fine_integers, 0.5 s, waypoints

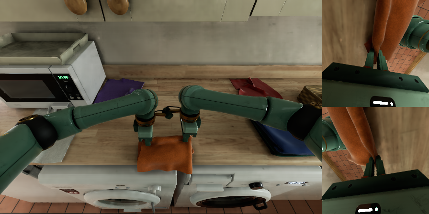R 422 -101 961, -11 0 -99, 99 1 -11, 8. L 407 54 959, -10 0 -99, -99 0 10, 11. Base. Head 0 46. Camera 122 0 1455, 70 0 -72, 0 -100 0
42214,-10107,96053,-21580,-21698,1227,758,40690,5352,95908,21724,-21646,-1089,1054,0,0,0,14,7993

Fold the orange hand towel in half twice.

44207,-10005,94985,-21611,-21724,1162,660,41915,5317,94795,21729,-21652,-1071,522,1,-8,1,14,7996
